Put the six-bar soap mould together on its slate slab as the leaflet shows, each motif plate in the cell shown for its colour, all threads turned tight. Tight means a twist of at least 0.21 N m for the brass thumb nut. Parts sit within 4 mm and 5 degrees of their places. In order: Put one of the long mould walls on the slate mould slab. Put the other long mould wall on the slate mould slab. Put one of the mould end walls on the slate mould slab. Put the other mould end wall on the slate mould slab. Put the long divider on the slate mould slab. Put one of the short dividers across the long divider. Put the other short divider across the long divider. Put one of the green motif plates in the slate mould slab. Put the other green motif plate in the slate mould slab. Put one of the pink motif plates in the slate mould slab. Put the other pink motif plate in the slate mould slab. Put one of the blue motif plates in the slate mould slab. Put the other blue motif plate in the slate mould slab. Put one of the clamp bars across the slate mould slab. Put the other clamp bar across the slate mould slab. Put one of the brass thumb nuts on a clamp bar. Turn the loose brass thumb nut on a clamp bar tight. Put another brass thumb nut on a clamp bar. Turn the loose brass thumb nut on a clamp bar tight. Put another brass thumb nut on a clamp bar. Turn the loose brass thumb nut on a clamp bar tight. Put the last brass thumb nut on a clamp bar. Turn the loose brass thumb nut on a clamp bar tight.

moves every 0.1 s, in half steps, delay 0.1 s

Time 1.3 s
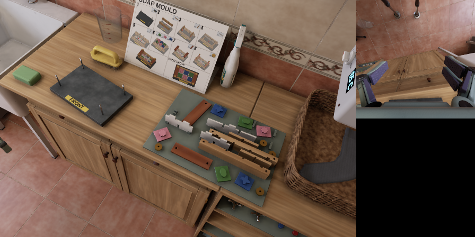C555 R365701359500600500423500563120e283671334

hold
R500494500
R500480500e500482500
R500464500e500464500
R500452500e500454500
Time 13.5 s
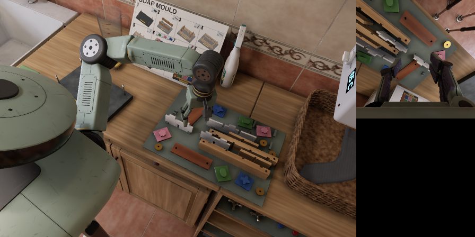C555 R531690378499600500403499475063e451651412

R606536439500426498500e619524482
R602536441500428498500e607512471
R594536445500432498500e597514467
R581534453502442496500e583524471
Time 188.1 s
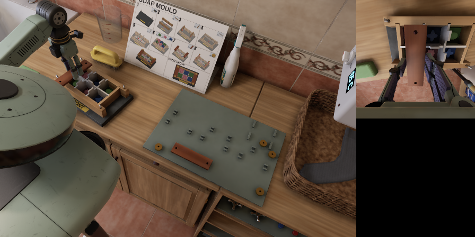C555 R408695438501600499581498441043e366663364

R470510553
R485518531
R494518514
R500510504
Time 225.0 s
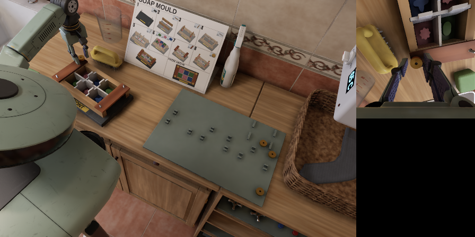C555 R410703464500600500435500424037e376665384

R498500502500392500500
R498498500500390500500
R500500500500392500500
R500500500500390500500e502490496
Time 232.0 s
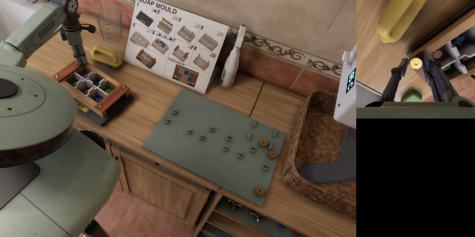C555 R410704464500600500539500408037e377659382

R500498500500390500500e498504500
R498500500500392500500
R498502500500392500500e500502500
R500500498500392500500e498506500
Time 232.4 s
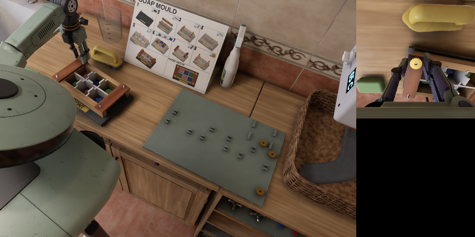C555 R409704465500600500594500467037e377658382

R500500498500390500500
R500500500500392500500e498504502
R500500500500392500500
R500500500500390500500e502492498
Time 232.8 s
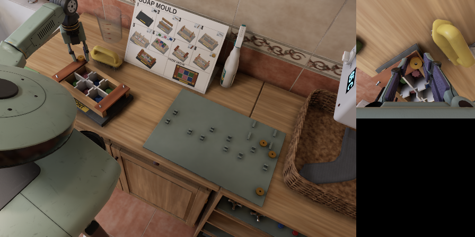C555 R409703464500600500589500546037e377659382

R500498498500390500500e500500500
R500500498500392500500e498506502
R500502500500392500500
R502500500500390500500e500504502
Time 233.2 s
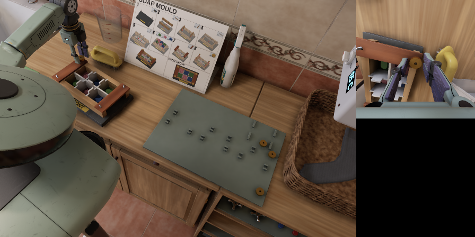C555 R409704464500600500527500596037e377659381

R502500500500390500463
R500500500500390500500e500500500
R500498500500396500500
R500500500500436500500
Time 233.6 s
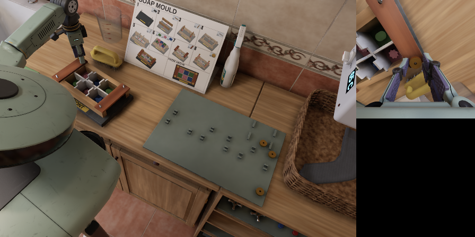C555 R410704464500600500447500585030e377658381

hold
hold
hold
R500500500500546500500
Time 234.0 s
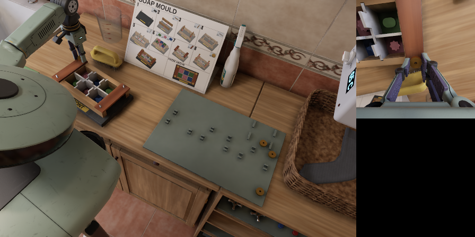C555 R410704464500600500425500567025e378657381

R500500500500592500500
R498500500500608500500
R498500500500610500500
R498500500498610500500e494530510
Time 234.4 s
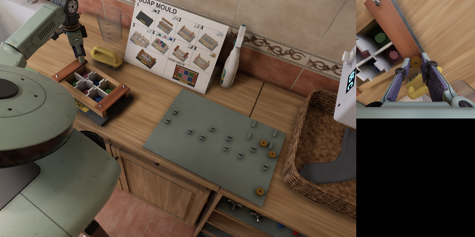C555 R410704464500600500470500595025e377660382

R498500500498610500500
R498500502500608500500
R498500502500608500500
R498500502500610500500e502496500
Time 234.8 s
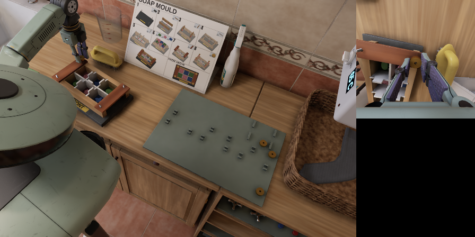C555 R410704464500600500549500587025e375666384

R498500504500612500500
R498500504500610500500
R498500504500608500500e500504502
R498500504500608500500e502486496
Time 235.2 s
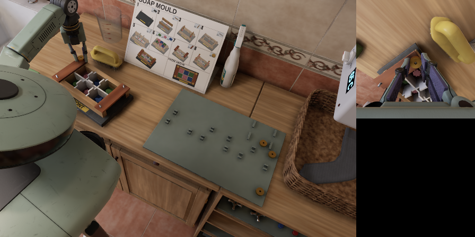C555 R410704464500600500598500521025e375667384

R500500504502610500500
R500500504502610500500
R500500504500610500500e502500502
R500500504500610500500e504490500
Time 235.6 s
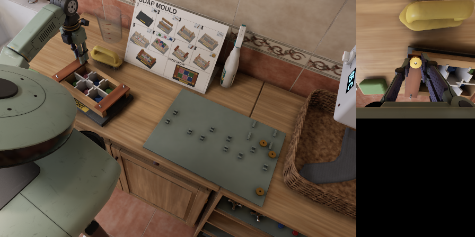C555 R409704464500600500582500443025e375667384

R502500504500610500500
R502500504500610498500
R502500504500608498500e502494498
R502500504500610500500
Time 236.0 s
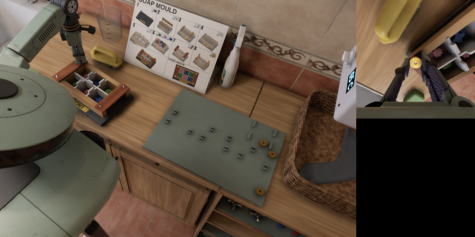C555 R409704464500600500515500401025e375667384

R502500502500610500500
R504500502500610500500e500504502
R504500502500610500500e502486496
R502500500500610500500
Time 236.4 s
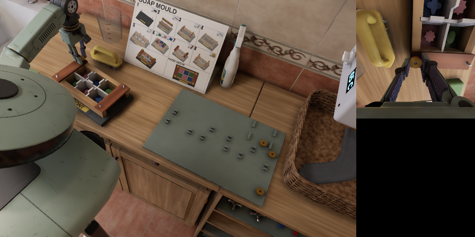C555 R409704464500600500437500422025e375667384

R502500500500612500500
R502500500500608500500
R502500500500604500512
R502500500500564500500
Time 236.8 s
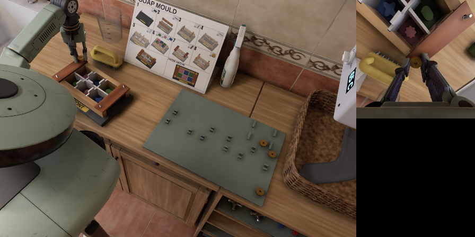C555 R410704464500600500400500492025e375668385

R502500500500512500500
R500500500500456500500
R500500500500412500500
R500500500500392500500e502478490
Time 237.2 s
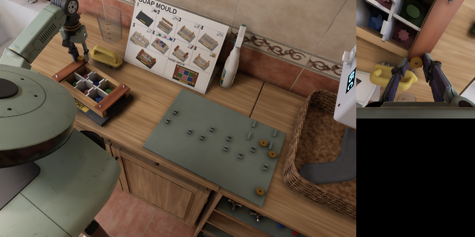C555 R410704464500600500400500507037e375669385

R500500500500388498500
R498500500500392500500
R498500502500390500500
R500500502500390500500
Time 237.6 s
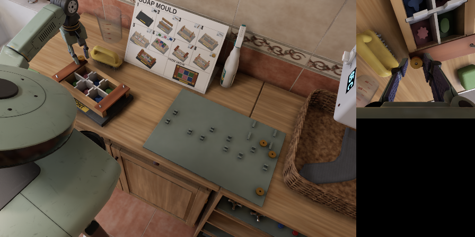C555 R410704464500600500426500432037e376665384

R500500500500390500500
R498500500500392500500
R500500500500390500500
R500500500502390500500e502490498
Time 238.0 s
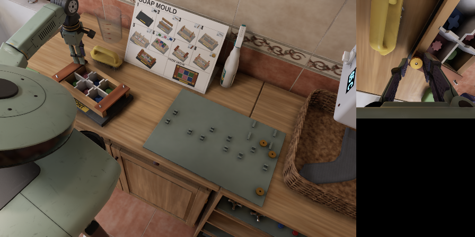C555 R410704464500600500500500400037e377660382

R500498500502392500500e500498498
R498500500500392500500
R498500500500392500500e498504500
R500500500500390500500
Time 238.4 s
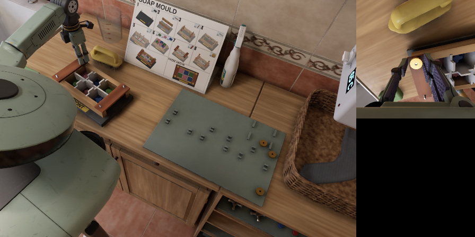C555 R409704464500600500573500432037e377658381

R500500500500390500500e500496498
R500500498500392500500e498506500
R500500498500390500500
R500500500500390500500e500502502
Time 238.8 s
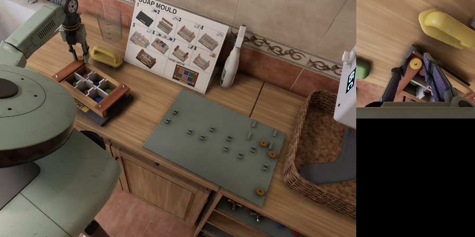C555 R409704464500600500600500507037e377659382

R500498500500392500500e498506502
R500502500500392500500
R500502498500392500500e500498498
R500500498500388500500e498504500
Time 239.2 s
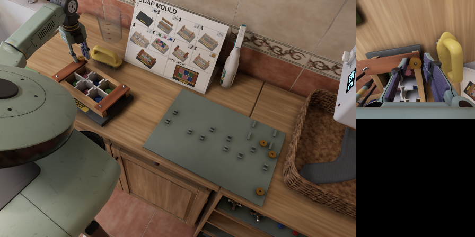C555 R409704464500600500563500578037e377659381

R500500500500388500500
R500500500500392500500e498504502
R500498500500390500463
R500500500500392500500e502496500
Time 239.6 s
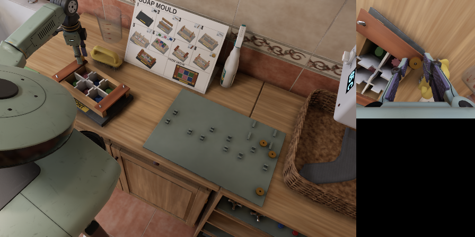C555 R409704464500600500485500599037e377659381

R500500500500398500500e502496500
R502500500500436500500
R500500500500476500500
hold
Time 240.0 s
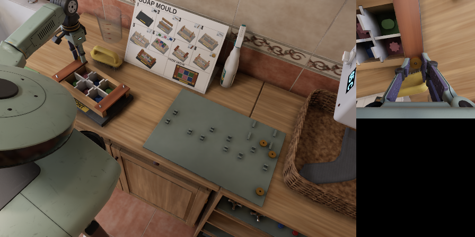C555 R409704464500600500426500568026e377658381

hold
hold
hold
R500500500500546500500
R500500500500592500500
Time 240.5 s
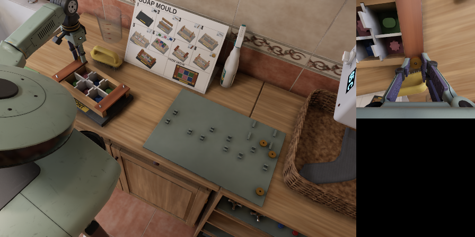C555 R409704464500600500428500570025e377658381

R500500500500608500500
R500500500500610500500
R500500500500612500500
R498500500500612500500
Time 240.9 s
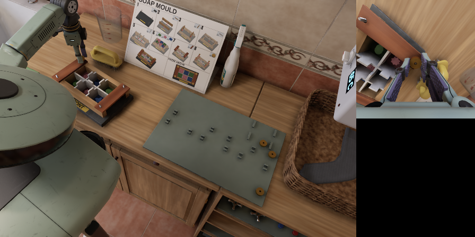C555 R410704464500600500501500600025e376662382

R498500502500612500500
R498500502500610500500
R498500502500610500500e500500500
R498498502500610500500
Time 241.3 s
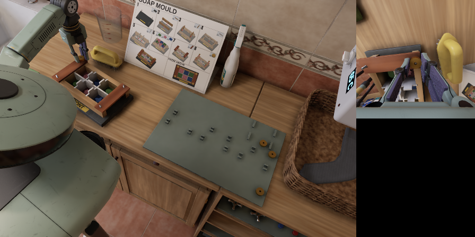C555 R410704464500600500575500566025e375666384

R498498502500610500500
R498498502500612500500e502500502
R498498504500610500500e504488498
R498498504500606500500
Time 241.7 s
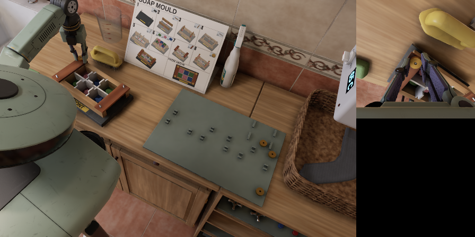C555 R410704464500600500599500488025e375667384

R500498504500586500500
R500498504502566500500
R500498504502558500500e500500500
R500498504502554500500e502482494
